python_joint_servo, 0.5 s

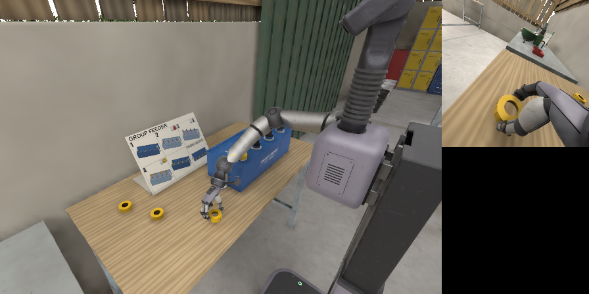R joints 87 5 55 80 141 23 148, 394 178 44, -35 10 -93, 27 96 0, 46, tips 13 8 105, 20 67 105, 5 67 105, -8 34 50. Torso joints 806. Base. Camera -24 619 713, 57 -65 -50, -76 -65 0
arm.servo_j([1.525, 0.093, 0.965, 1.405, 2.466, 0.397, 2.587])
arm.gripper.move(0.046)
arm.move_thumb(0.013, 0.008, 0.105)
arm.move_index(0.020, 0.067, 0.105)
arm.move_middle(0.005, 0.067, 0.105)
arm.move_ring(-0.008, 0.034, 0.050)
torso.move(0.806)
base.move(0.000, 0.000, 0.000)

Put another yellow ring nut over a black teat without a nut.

arm.servo_j([1.936, 0.323, 0.981, 1.744, 2.540, 0.474, 2.783])
arm.gripper.move(0.031)
arm.move_thumb(0.014, 0.026, 0.103)
arm.move_index(0.019, 0.058, 0.104)
arm.move_middle(0.005, 0.057, 0.103)
arm.move_ring(-0.008, 0.034, 0.048)
